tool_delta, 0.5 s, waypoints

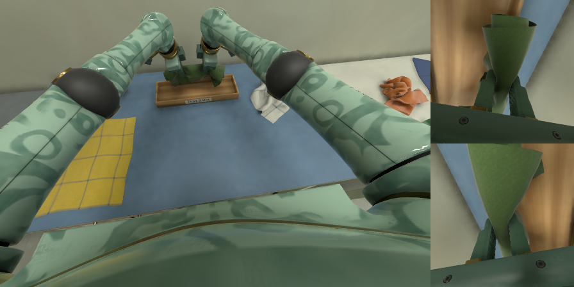R -46 397 591, -23 90 38, 11 41 -90, 19. L -147 400 574, 11 90 42, -17 -40 90, 20. Base. Camera 1366, 0 88 47, 100 0 0

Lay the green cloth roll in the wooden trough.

R503511518501500501494 L504488518500501500494 B500500500
